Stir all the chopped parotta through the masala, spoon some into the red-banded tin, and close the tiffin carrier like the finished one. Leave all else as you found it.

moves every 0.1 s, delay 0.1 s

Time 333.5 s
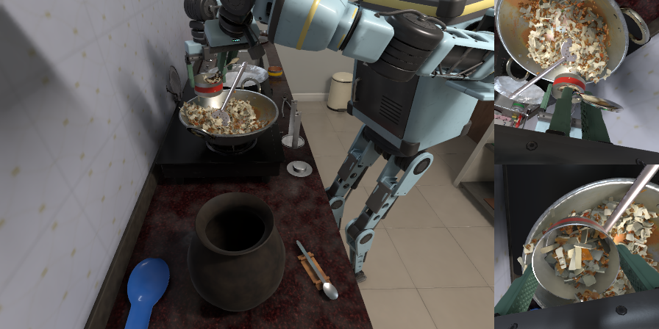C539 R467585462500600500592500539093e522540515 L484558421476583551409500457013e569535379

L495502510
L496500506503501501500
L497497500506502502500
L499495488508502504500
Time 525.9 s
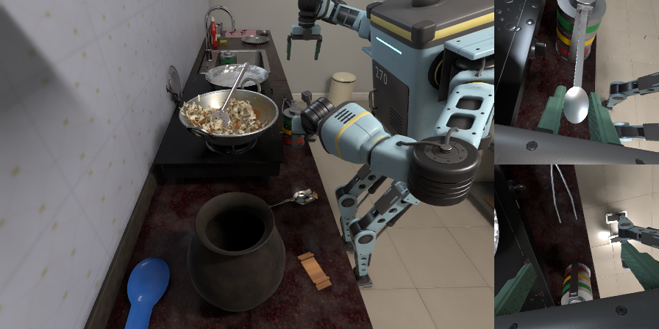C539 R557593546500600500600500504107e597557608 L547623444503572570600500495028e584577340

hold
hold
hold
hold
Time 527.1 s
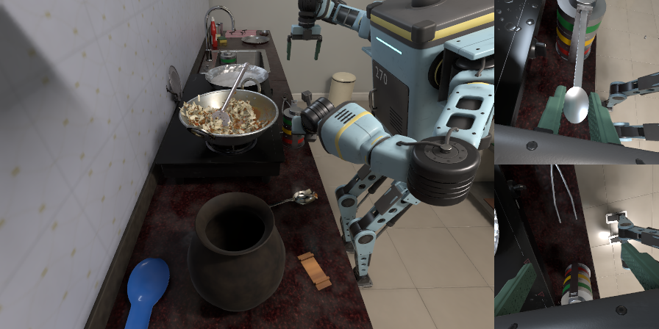C539 R557593546500600500600500504107e597557608 L547623444503572570600500495028e584577340

hold
hold
hold
hold
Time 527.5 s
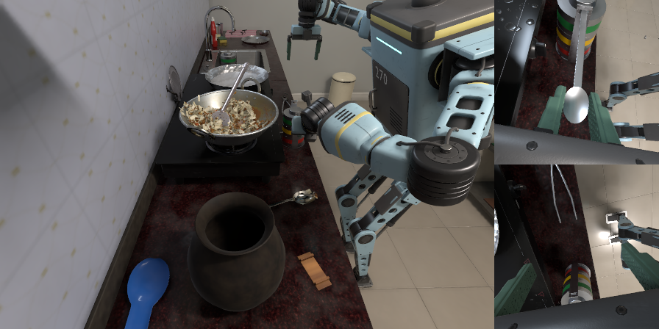C539 R557593546500600500600500504107e597557608 L547623444503572570600500495028e584577340

hold
hold
hold
hold
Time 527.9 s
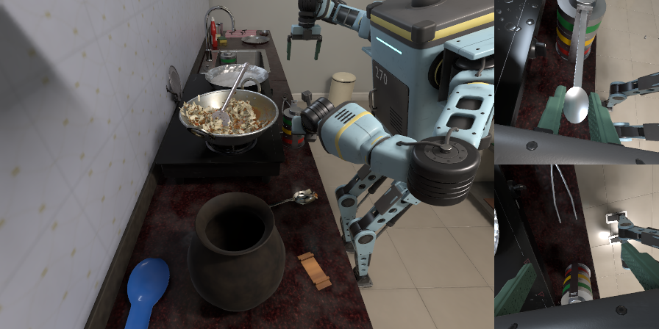C539 R557593546500600500600500504107e597557608 L547623444503572570600500495028e584577340

hold
hold
hold
L500500507
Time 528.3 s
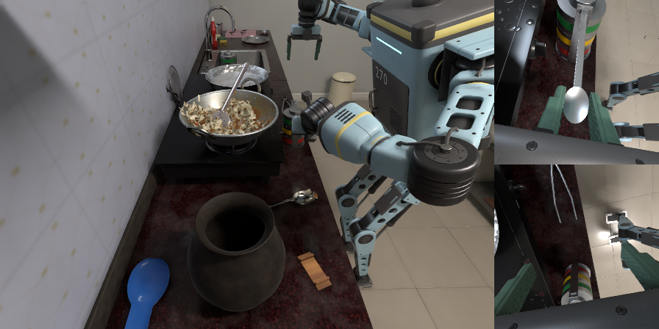C539 R557593546500600500600500504107e597557608 L547623444503572570600500495028e584577340

L500500514
L500500519
L500500520
L499500520e486499512
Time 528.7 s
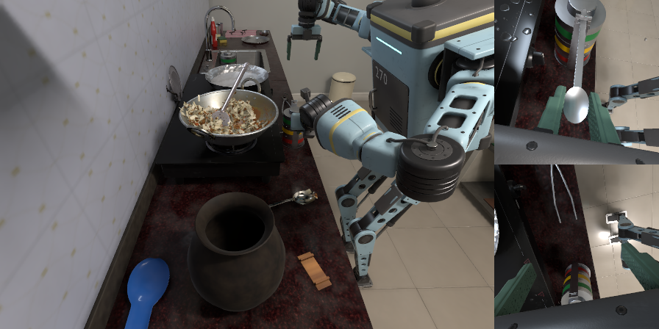C539 R557593546500600500600500504107e597557608 L547624450504572570600500495028e581578344

L499499519
L500499518
L500500516
L500500514501500500500
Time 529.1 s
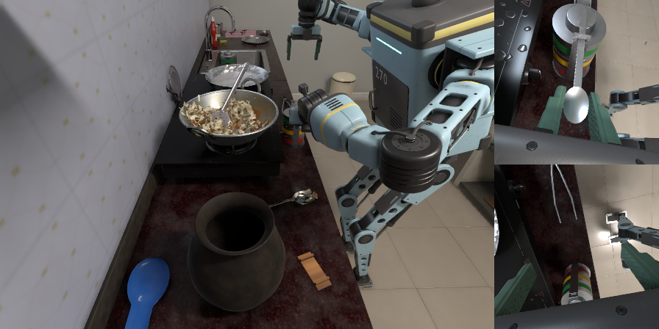C539 R557593546500600500600500504107e597557608 L546623458504572570600500495028e575578349

L500500512
L500500511
L500500510
hold
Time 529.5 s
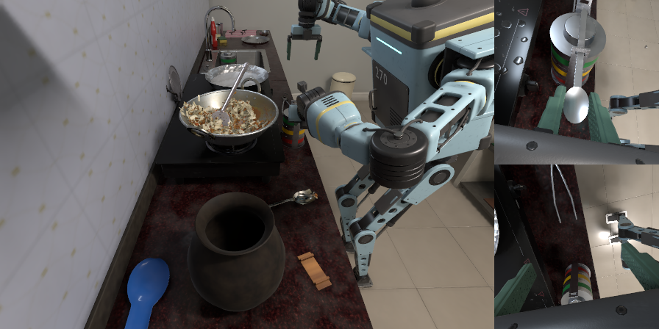C539 R557593546500600500600500504107e597557608 L546624464504571570600500495028e571579353

hold
L500500500
hold
hold
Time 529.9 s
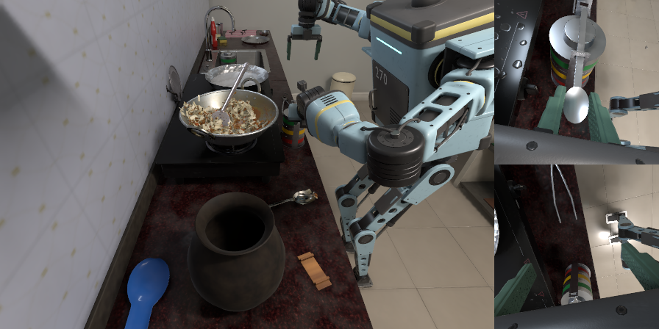C539 R557593546500600500600500504107e597557608 L546624465503571570600500495028e571579355

hold
hold
hold
hold
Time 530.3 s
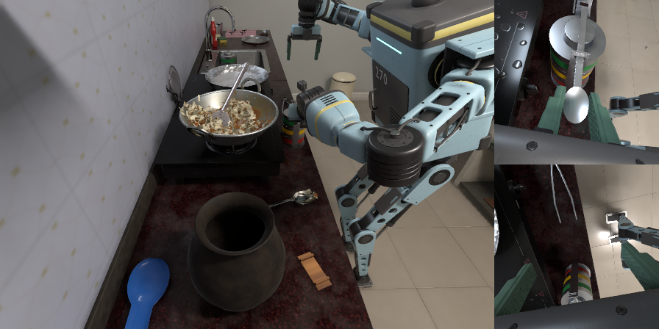C539 R557593546500600500600500504107e597557608 L546624465504571570600500495028e570579355

hold
hold
hold
hold
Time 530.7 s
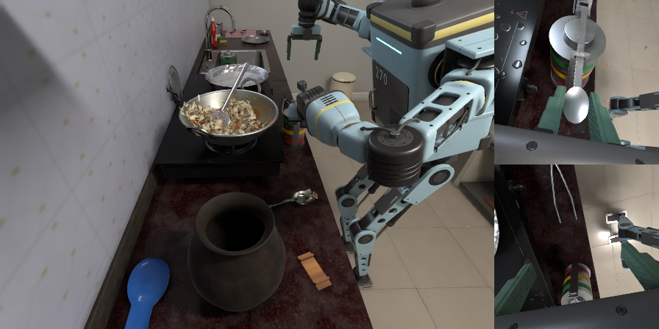C539 R557593546500600500600500504107e597557608 L546624465504571570600500495028e570579355

hold
hold
hold
hold
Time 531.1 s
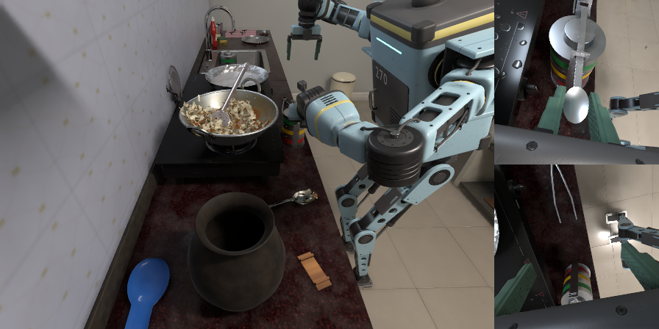C539 R557593546500600500600500504107e597557608 L546624465504571570600500495028e570579355

hold
hold
hold
hold
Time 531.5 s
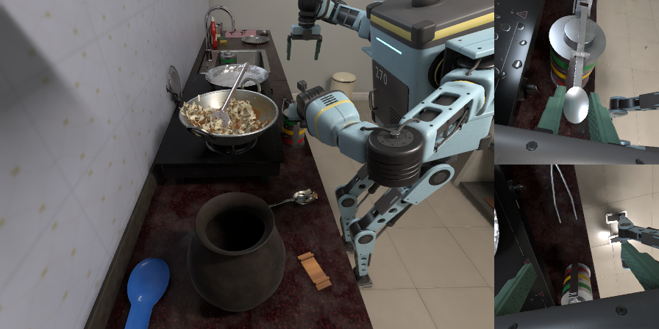C539 R557593546500600500600500504107e597557608 L546624465504571570600500495028e570579355

hold
hold
hold
hold
